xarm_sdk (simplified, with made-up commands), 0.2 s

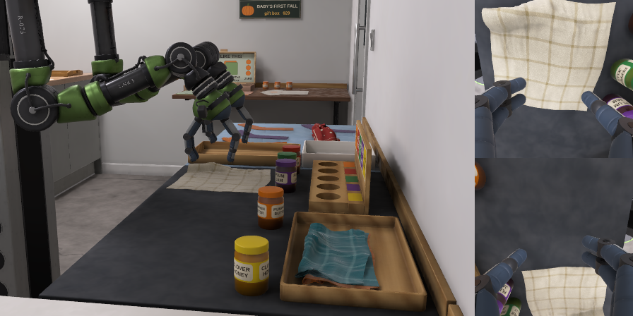R 478 -117 128, 0 0 -100, -100 1 0, 71, tips 0 -44 146, 12 44 146, -12 44 147. L 478 117 128, 0 0 -100, 100 0 0, 72, tips 0 45 146, 12 -43 147, -12 -44 146. Base. Camera 731 -1363 399, -15 97 -21, 99 15 0
right.set_servo_cartesian([478.2, -117.4, 127.6, 180.0, 0.0, -90.4])
right.set_gripper_position(478)
right.move_thumb(0.0, -44.3, 145.9)
right.move_index(11.5, 43.8, 146.5)
right.move_middle(-11.5, 43.5, 146.8)
left.set_servo_cartesian([478.2, 116.9, 128.0, -180.0, 0.0, 90.2])
left.set_gripper_position(483)
left.move_thumb(0.0, 45.0, 145.6)
left.move_index(11.5, -43.4, 146.8)
left.move_middle(-11.5, -43.9, 146.4)
base.move(0.0, 0.0, 0.0)

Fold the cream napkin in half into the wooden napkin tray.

right.set_servo_cartesian([477.9, -117.8, 127.7, 180.0, 0.2, -90.4])
right.set_gripper_position(482)
right.move_thumb(0.0, -44.6, 146.0)
right.move_index(11.5, 44.1, 146.5)
right.move_middle(-11.5, 43.9, 146.9)
left.set_servo_cartesian([477.9, 116.6, 128.2, -180.0, -0.1, 90.2])
left.set_gripper_position(486)
left.move_thumb(0.0, 44.8, 145.3)
left.move_index(11.5, -44.1, 146.7)
left.move_middle(-11.5, -44.3, 146.4)
base.move(-7.3, 49.0, 0.1)
